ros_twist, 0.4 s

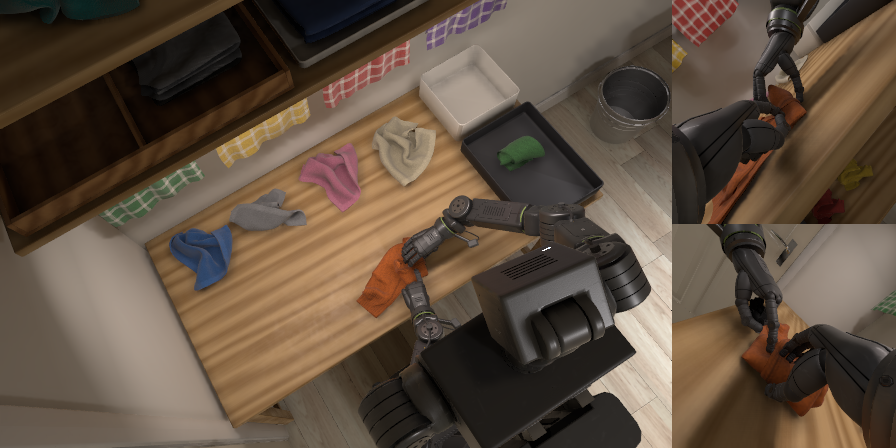R 404 -87 823, 0 37 -93, 0 93 37, 41, tips 13 12 105, 17 67 105, 3 66 105, -11 66 102, -23 68 92. L 335 -37 804, 36 -11 -93, -88 29 -38, 0, tips 28 -66 80, 24 -92 102, 5 -33 54, -8 -31 50, -18 -31 46. Base. Camera 57 228 2288, 36 -11 -93, -51 -85 -10

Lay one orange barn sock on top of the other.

right_twist: {linear: {x: 0.000, y: 0.003, z: -0.004}, angular: {x: -0.05, y: 0.00, z: 0.00}}
right_gripper: {position: 0.029}
right_thumb: {thumb_x: 0.001, thumb_y: 0.030, thumb_z: -0.004}
right_index: {index_x: 0.000, index_y: -0.013, index_z: 0.000}
right_middle: {middle_x: 0.000, middle_y: -0.006, middle_z: 0.000}
right_ring: {ring_x: 0.000, ring_y: -0.013, ring_z: 0.000}
right_little: {little_x: 0.000, little_y: -0.013, little_z: 0.000}
left_twist: {linear: {x: 0.000, y: 0.000, z: 0.000}, angular: {x: 0.00, y: 0.00, z: 0.00}}
left_gripper: {position: 0.000}
left_thumb: {thumb_x: 0.000, thumb_y: 0.000, thumb_z: 0.000}
left_index: {index_x: 0.000, index_y: 0.000, index_z: 0.000}
left_middle: {middle_x: 0.000, middle_y: 0.000, middle_z: 0.000}
left_ring: {ring_x: 0.000, ring_y: 0.000, ring_z: 0.000}
left_little: {little_x: 0.000, little_y: 0.000, little_z: 0.000}
cmd_vel: {linear: {x: 0.000, y: 0.000}, angular: {z: 0.000}}
